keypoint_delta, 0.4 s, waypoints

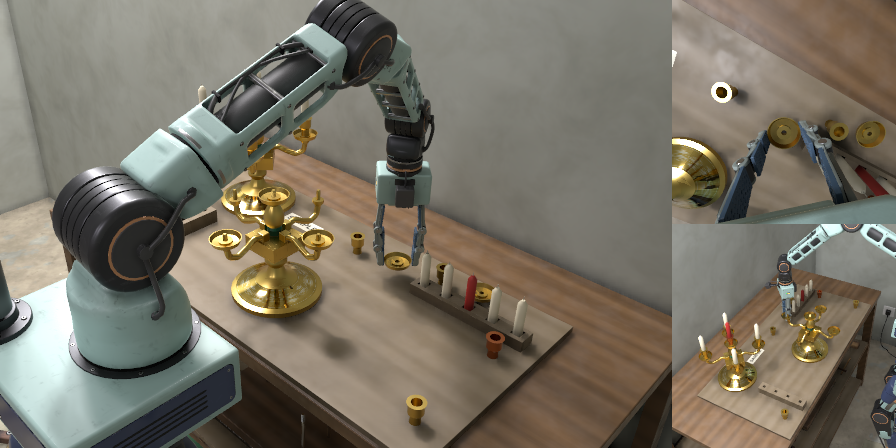R 129 745 1139, 0 100 1, 100 0 0, 52. Base. Camera 1613, 1 51 86, 100 -1 0

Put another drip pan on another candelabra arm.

R456373511505498505488500488 B500500500
